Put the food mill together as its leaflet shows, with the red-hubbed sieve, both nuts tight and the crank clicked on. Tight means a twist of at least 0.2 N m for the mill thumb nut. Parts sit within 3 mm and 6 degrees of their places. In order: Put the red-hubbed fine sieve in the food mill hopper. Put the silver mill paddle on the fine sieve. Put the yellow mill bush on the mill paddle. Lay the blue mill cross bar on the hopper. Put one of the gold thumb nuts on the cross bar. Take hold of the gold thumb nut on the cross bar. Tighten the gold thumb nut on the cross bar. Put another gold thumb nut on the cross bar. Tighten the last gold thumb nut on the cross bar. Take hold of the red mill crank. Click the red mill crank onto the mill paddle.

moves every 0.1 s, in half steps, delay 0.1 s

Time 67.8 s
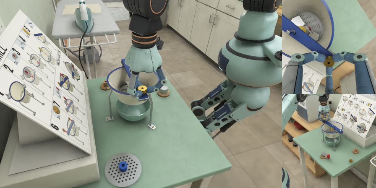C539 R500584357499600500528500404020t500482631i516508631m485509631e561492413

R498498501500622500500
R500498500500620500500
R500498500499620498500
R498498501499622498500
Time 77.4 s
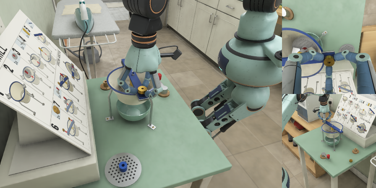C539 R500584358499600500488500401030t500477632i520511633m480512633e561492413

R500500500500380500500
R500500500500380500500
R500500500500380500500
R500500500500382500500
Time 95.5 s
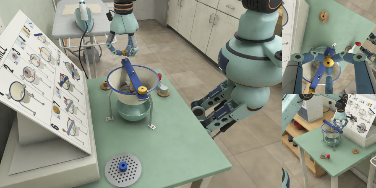C539 R485579407500600500599500516019t500481632i515508631m485509631e557479439

R503506501
R503508501i493494495m507494495
R503508501
R501508502
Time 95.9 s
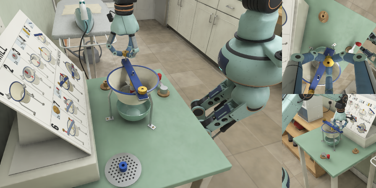C539 R485580407500600500599500516019t500481632i515508631m485508631e557479439

R501510502
R500510500
R500510500
R500510500
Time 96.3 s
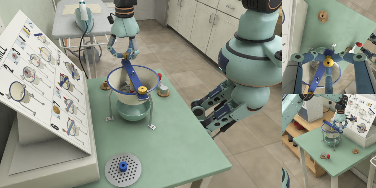C539 R486582407500600500599500516020t500481632i515508631m485508631e556480439

R500510500
R500508500
R500508500
hold
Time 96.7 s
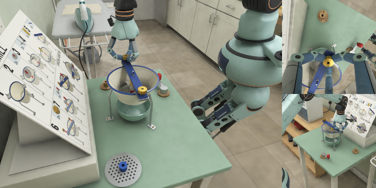C539 R486583407500600500599500516019t500481631i515508631m485508631e556481438

R500500500
hold
R500500500
hold
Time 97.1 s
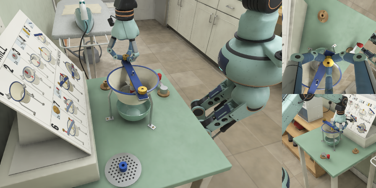C539 R486583407500600500599500516019t500481631i515508631m485508631e556481439

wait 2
R500500500500548500500t500507496i491494494m508493494
R500500500501598502500t500508496i490493494m509492494
R500500500501618502500m509492493
R500500500500618500500m510492493
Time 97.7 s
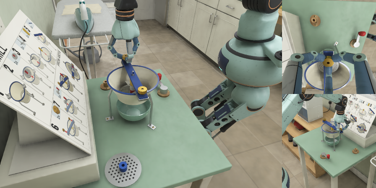C539 R486583407499600500592501460019t500481631i514508631m485508631e556480438

R500500500499622498500t500508495
R499500503500618500500
R499502503500620500500
R499500503500620500500
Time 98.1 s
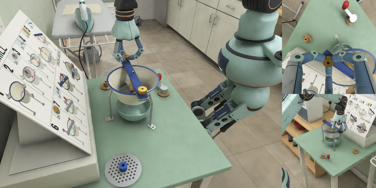C539 R485583407499600500526500403019t500481631i514508631m485508631e556480438

R501500504500620500500
R502502503500620500500
R502500503499620498500
R502500503499620498500
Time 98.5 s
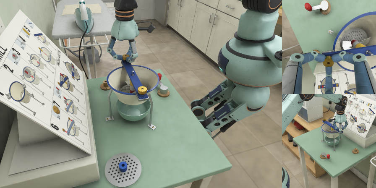C539 R485583407499600500440499420019t500481631i514508631m485508631e556481438

R503502505500620500500
R505500504500620500500
R505500504500618500500
R504502502502620499500
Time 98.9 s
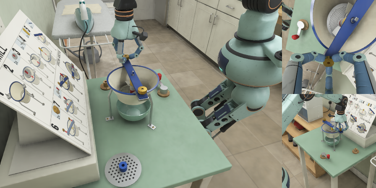C539 R485584407499600500400499496019t500482631i515508631m485509631e556481439

R506500501502620499500
R506500501500620500500t500507496i490492492
R506502501500618500500
R504500499500618500500
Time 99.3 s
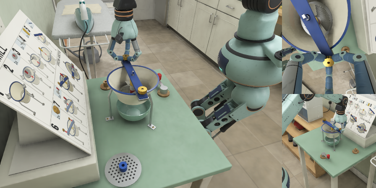C539 R485584407500600500435500576019t500481631i515508631m486509631e556481439

R504500499500620500500
R504500499501618502500
R503500498501620502500
R503500498500620500500t500508496i489494493m508491493
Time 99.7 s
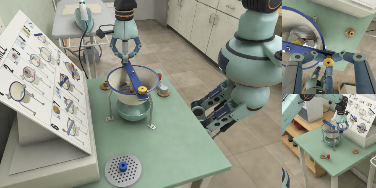C539 R485584407499600500519500598019t500481631i516507631m486508631e556480439

R502500499500620500500
R501502497502612499500t500506497i491495495m506493495
R501502497500570500500t500502499i497498499m503498499
R502500499500516500500t500499500i501500500m500501500
